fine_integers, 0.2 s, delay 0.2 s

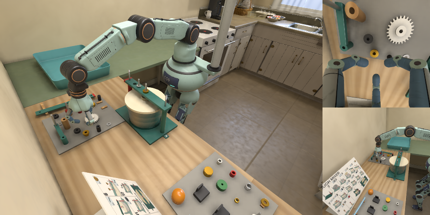R 702 58 94, 7 1 -100, -92 38 -6, 39, tips 0 -28 133, 24 14 132, -24 14 132. Base. Camera 829 668 661, -55 -53 -64, -74 67 7
70161,5786,9426,-17206,25569,-483,3923,0,-2763,13262,2405,1393,13230,-2386,1351,13230,0,0,0

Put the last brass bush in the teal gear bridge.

70539,5444,6994,-17166,25521,-580,3911,0,-2826,13274,2409,1403,13222,-2362,1346,13220,-5,-5,1
